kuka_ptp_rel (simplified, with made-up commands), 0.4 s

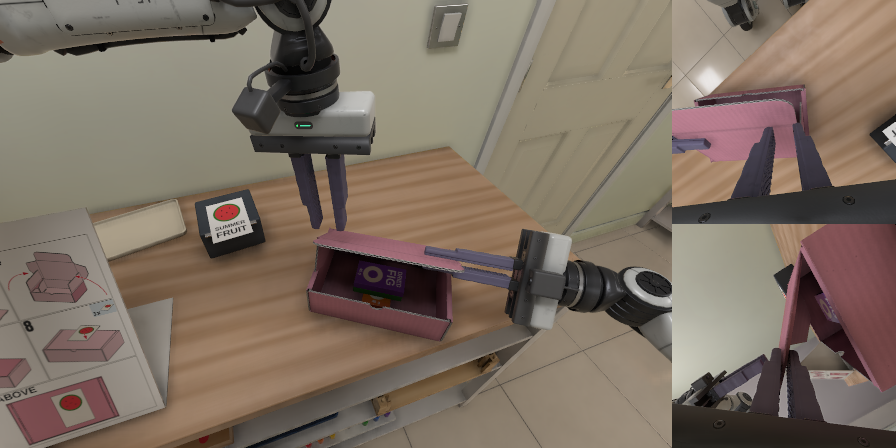R joints 15 50 -26 101 135 -54 -135, 451 -108 141, 20 98 -6, -63 8 -77, 8. L joints 112 24 -97 94 -69 85 -118, 450 48 211, 2 -11 -99, 12 99 -10, 24. Torso joints 387. Base. Head 6 45. Camera 151 8 499, 71 7 -70, 10 -99 0

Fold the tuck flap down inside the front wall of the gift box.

R: PTP_REL {A1 -0.62, A2 -0.25, A3 0.33, A4 0.10, A5 -0.27, A6 0.00, A7 -1.35}
R: GRIP(1.4)
L: PTP_REL {A1 0.80, A2 -19.42, A3 -0.10, A4 -14.82, A5 3.87, A6 4.47, A7 6.04}
